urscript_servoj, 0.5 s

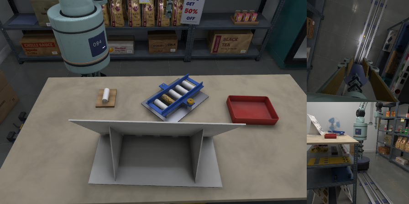R joints -51 31 136 0 13 6, 357 403 974, 0 0 -100, 71 -71 0, 40. Torso joints 196. Base. Camera 997 -743 1495, -38 59 -71, 84 55 1
servoj([-0.8887, 0.5344, 2.3796, 0.0051, 0.2280, 0.0998])
rq_move(198)
set_torso([0.196])
set_base([0.000, 0.000, 0.0000])

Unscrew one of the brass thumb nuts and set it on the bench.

servoj([-0.8888, 0.5304, 2.3798, 0.0047, 0.2303, 0.1001])
set_torso([0.146])
set_base([0.000, 0.000, -0.0006])
